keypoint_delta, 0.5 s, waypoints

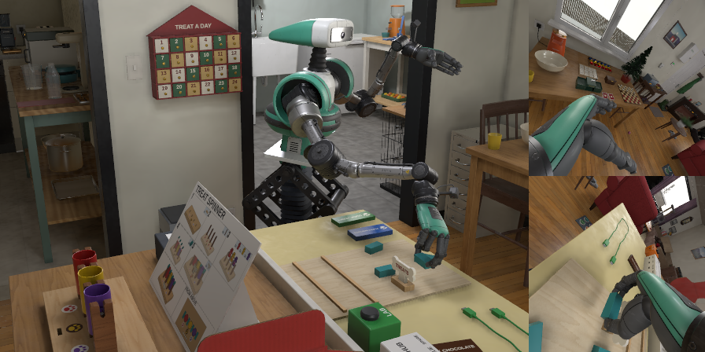R 406 716 1418, -32 94 -9, 35 2 -94, 44, tips 15 15 124, 23 74 126, 7 74 125, -10 40 61, -21 40 55. L 699 367 2356, 28 37 -89, -93 -12 -34, 96, tips 15 12 123, 21 -106 124, 4 -106 125, -13 -107 122, -28 -104 102. Base. Camera 1592, 0 32 95, 100 1 0

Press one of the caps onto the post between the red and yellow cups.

R484428517505502461526504508t505543486i498476493m499479493r500501496l500501496 L500500500 B500500500
